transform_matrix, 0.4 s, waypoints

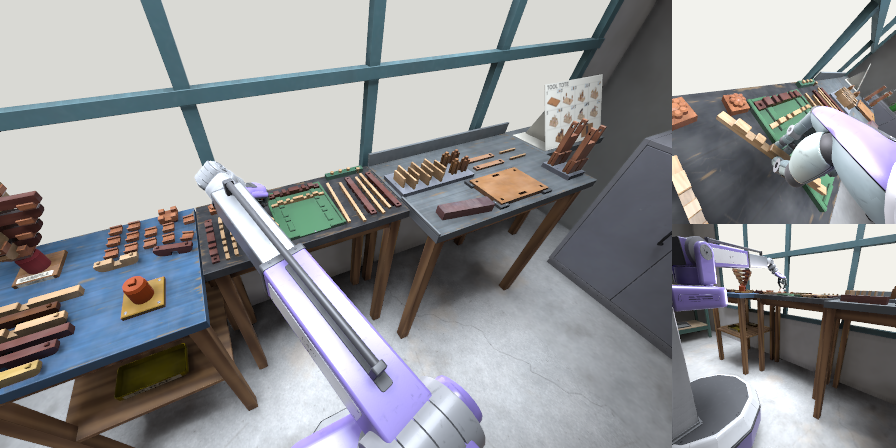R 801 87 882, 6 -1 -100, 41 -91 3, 7, tips 15 37 122, 24 59 122, 7 59 122, -8 28 65, -17 31 56. Base. Camera 32 138 1487, 67 -30 -68, -41 -91 0
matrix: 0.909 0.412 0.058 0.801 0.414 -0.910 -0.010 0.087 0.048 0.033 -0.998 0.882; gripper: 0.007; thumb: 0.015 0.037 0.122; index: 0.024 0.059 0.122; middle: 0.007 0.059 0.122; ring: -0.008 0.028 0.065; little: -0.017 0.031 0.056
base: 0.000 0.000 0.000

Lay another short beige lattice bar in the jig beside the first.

matrix: 0.632 0.764 0.130 0.811 0.772 -0.635 -0.020 0.023 0.068 0.113 -0.991 0.882; gripper: 0.000; thumb: 0.016 0.047 0.118; index: 0.023 0.053 0.121; middle: 0.006 0.053 0.120; ring: -0.008 0.029 0.064; little: -0.017 0.031 0.058
